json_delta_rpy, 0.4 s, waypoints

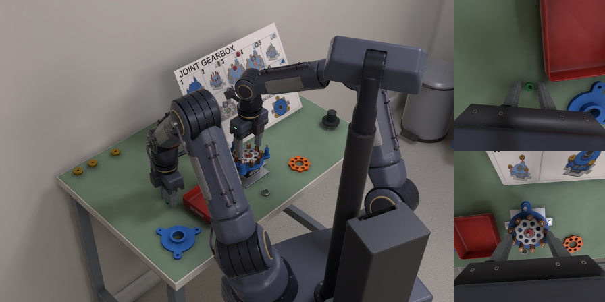R 459 8 101, 0 0 -100, 36 -93 0, 67. L 434 265 14, 0 0 -100, -99 -17 0, 33. Base. Camera -775 595 1282, 69 -29 -66, -39 -92 0

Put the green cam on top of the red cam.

{"right": {"position": {"x": -0.5, "y": 0.1, "z": 0.5}}, "left": {"position": {"x": -0.5, "y": -0.1, "z": 0.2}, "rotation": {"roll": -0.2, "pitch": -0.4, "yaw": 0.0}, "grip": 0.00}}
